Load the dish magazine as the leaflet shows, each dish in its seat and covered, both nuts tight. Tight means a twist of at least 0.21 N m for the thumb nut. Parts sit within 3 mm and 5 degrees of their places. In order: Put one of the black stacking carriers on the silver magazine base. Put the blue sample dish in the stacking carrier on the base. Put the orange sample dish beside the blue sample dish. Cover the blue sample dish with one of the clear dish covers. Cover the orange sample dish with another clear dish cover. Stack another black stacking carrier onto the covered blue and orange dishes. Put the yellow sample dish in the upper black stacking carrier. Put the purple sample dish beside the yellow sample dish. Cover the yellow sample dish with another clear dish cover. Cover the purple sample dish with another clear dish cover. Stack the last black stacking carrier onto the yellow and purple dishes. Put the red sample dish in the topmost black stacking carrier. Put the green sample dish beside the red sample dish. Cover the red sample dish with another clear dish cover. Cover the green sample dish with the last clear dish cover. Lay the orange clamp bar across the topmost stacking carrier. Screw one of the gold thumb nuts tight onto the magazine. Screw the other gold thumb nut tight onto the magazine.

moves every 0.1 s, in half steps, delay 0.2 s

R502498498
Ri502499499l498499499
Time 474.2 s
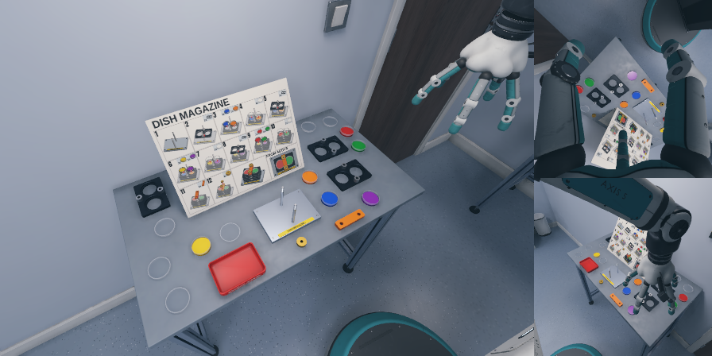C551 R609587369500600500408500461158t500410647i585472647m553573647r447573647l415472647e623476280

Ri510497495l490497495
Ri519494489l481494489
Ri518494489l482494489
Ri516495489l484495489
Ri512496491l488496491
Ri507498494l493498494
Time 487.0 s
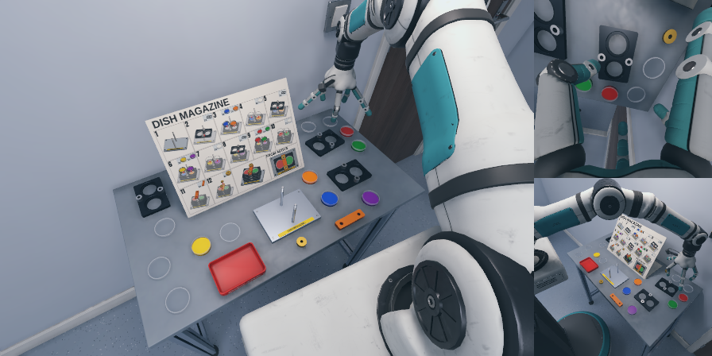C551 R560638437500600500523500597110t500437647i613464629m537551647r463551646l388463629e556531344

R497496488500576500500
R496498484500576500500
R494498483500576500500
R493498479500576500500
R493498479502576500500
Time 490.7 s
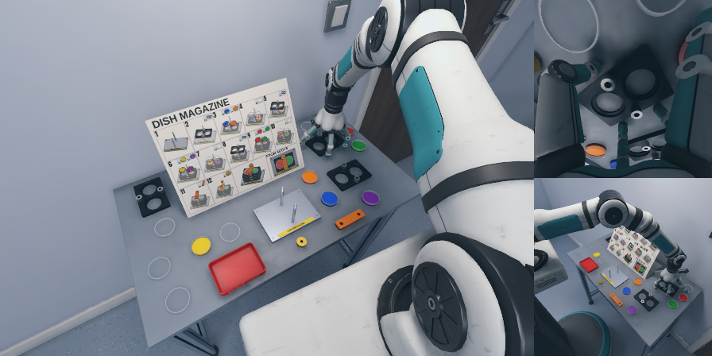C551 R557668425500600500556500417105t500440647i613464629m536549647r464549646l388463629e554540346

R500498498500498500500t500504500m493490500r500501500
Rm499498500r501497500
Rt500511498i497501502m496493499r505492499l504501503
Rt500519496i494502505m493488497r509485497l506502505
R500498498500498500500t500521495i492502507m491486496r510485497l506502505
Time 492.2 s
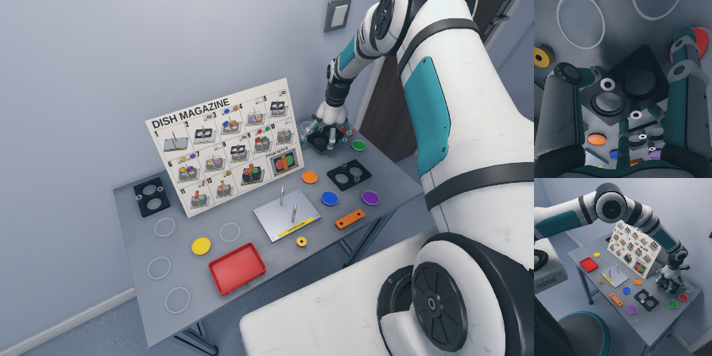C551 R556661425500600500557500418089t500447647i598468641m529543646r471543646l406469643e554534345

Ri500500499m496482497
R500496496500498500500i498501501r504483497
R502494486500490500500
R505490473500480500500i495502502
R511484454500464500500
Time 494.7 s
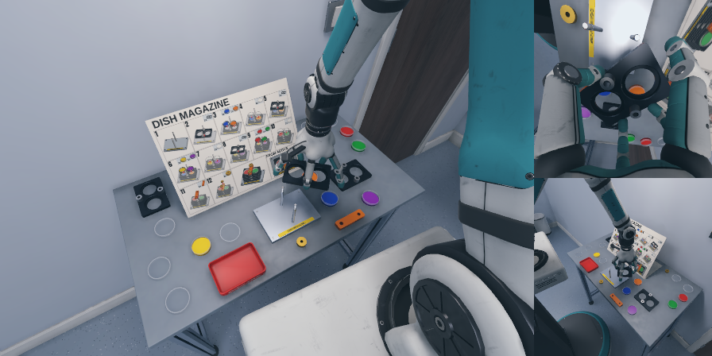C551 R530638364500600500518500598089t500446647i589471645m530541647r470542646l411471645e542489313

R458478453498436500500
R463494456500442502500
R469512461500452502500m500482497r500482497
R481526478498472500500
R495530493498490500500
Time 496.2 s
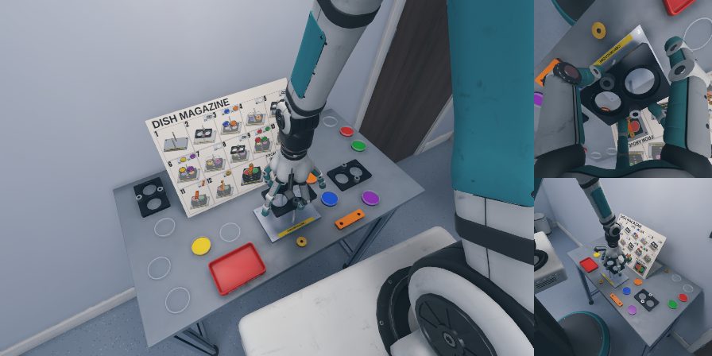C551 R517643350500600500452500588089t500445647i589471645m531541647r469541646l411471645e533488309

R502546500
R502566500
R502574500
R502566498
R502544498
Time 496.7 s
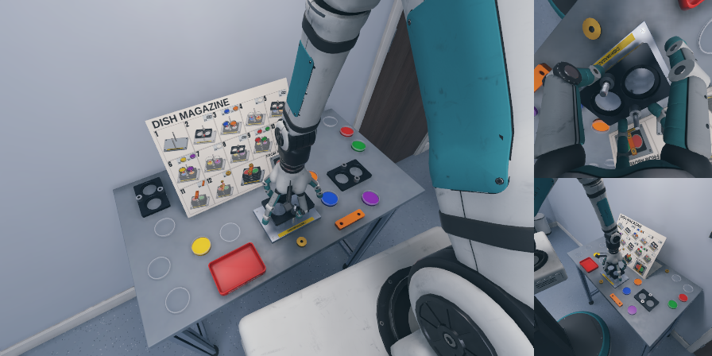C551 R517656350500600499452501588089t500445647i589471645m531541647r469541646l411471645e529495318

R502522498
R504508498
hold
hold
Rm502482497r498483497
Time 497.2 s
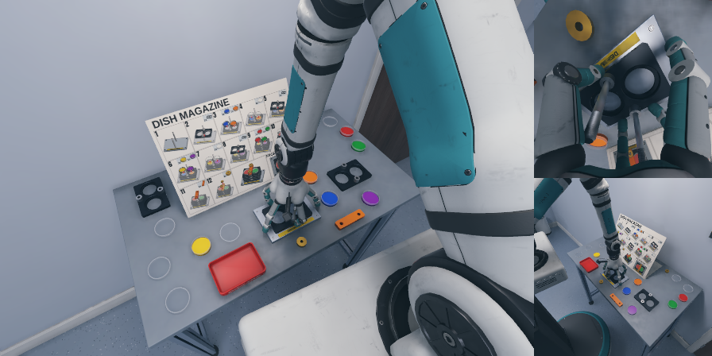C551 R517665350500600500452500588089t500445647i589471645m531541647r469541646l411471645e527504325

Rt500518496m497489498r502490498
R502498500500502500500t500506499m500495499r499496499
Rt500499500m501500500r499500500
Rm501500500r499500500
Rm501501500r499501500
R502496498500502500500t500499500m501501500
R502494498t500498500m503502500r498502500
R502482498t500495500i508497496m505506500r495506500l492497496
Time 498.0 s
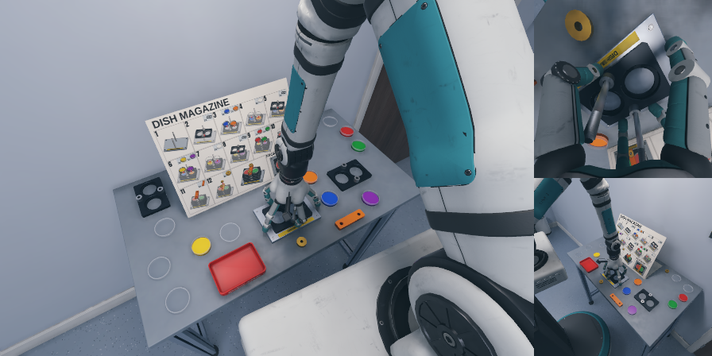C551 R517665351500600500453500588093t500443647i589471645m531542647r469543646l411471645e527504325

R502466498i515495491l487496492
R502438500t500499500i516495490m502504500r497504500l484495490
R504412502i514495490l487496491
R519394504500498500500i510497493l490496493
R538394512500492500500i507497494l492497494
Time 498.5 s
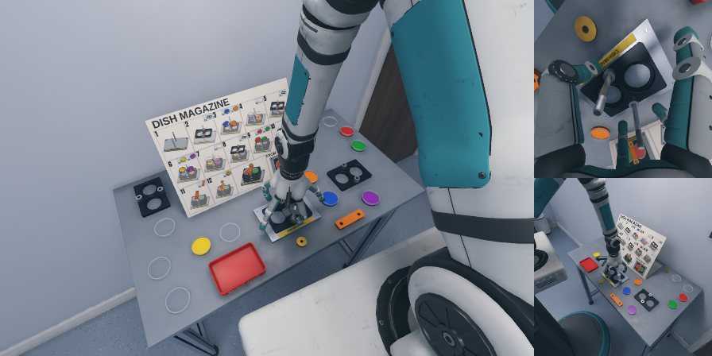C551 R517657350500600500454500589105t500438647i601468638m536548647r464549646l400468639e529498320

R574434525500486500500l495498495
R607486536498482500500i502499498
R618526542498480500500l498499498
R613548539500480500500i501500499l498499498
R586568528502484498500
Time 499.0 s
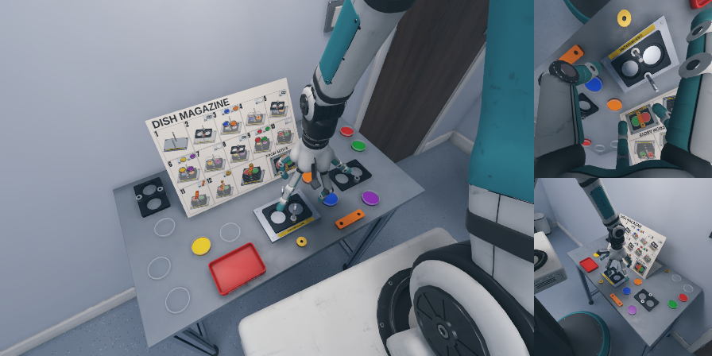C551 R532638355500600500446500584105t500439647i612464630m535548647r464549646l390464632e542485308

R552580516502490498500l498500498
R525570505
R508550501l499500499
R502524498
hold
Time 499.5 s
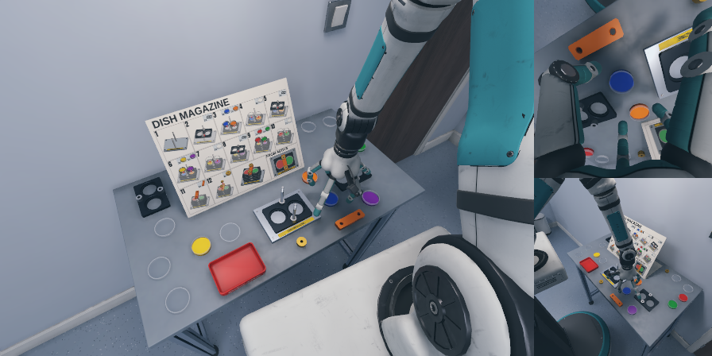C551 R550653362499600500436500577105t500439647i612463629m535548647r464549646l388464630e551498324

R502500498
hold
hold
hold
R502500498t500503500m498497500r502497500
R502502498t500507500m496494500r504494500
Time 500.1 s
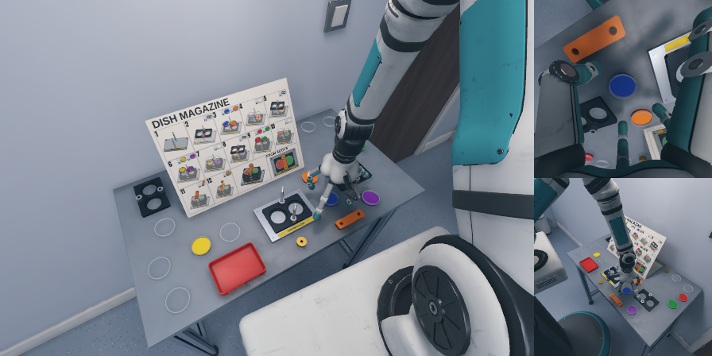C551 R551658362500600500436500577105t500439647i613463629m535548647r464549646l387464629e551500326

R500504498t500510500m494492500r506492500
R500504498t500511500m493491500r507491500
R502504498t500511499m493491499r507491499
R502504498t500503500i500500501m498498500r502498500
R502504500t500507498i496501503m496495499r504495499l504501503
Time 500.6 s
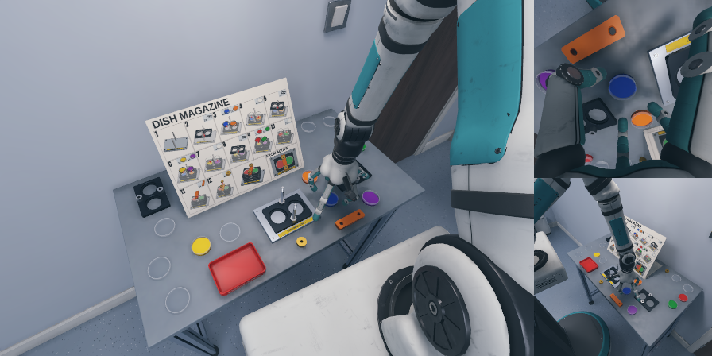C551 R551659362500600500436500577083t500451647i613463629m529540647r471540646l387464629e551501327

R500504500500498500500t500502500i500500501m499499500r501499501l500499500
R500504498r501499500l499500499
R502506498500500500500t500500499i503499497m500499500r501499500
R502516498t500500499i503499497m500499499l499500499
R502526500i503499497r501499499
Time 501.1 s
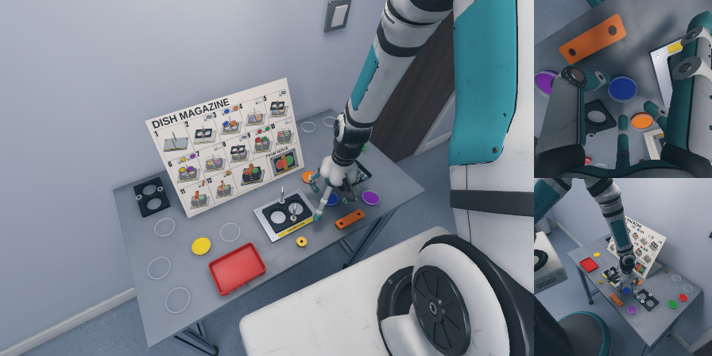C551 R551661362500600500435500576072t500456646i610464632m526535646r474536646l388463630e551502328

R500524500
R500518498
R502508498
R502502498
hold
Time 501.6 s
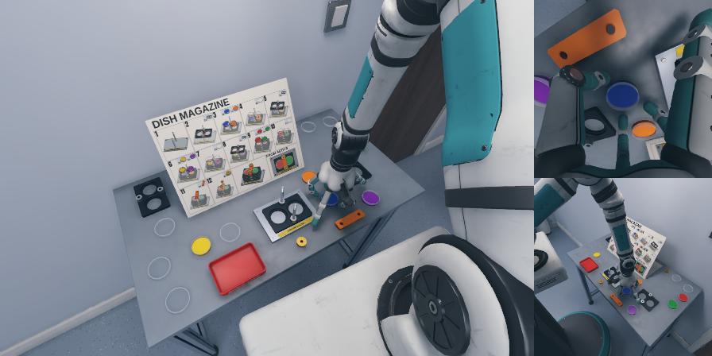C551 R551667362500600500436500576070t500457645i611464631m525534645r475535645l387463629e551506332

hold
Rt500504502m498498501r502497501
hold
Rt500504502m498498501
Rt500507500m498497501r502497501
Rt500508500r502497501
Rt500508499m498497501
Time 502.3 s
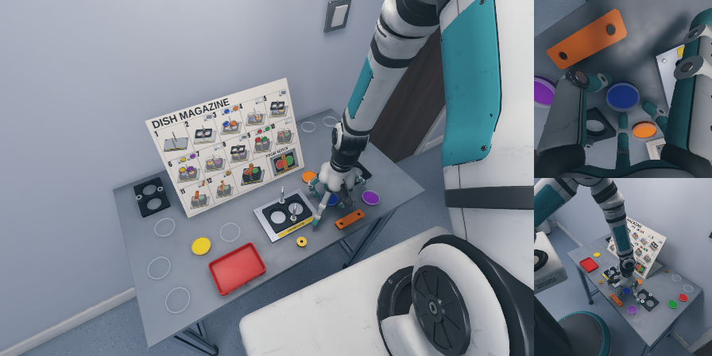C551 R551667362500600500436500576064t500460647i612464630m524533646r477532646l387463629e551507332

Rm498497500r502496500
Rt500502500m497497500r503496500
Rm497496500r503496500
Rm497496500r503496500
Rm497496500r504495499
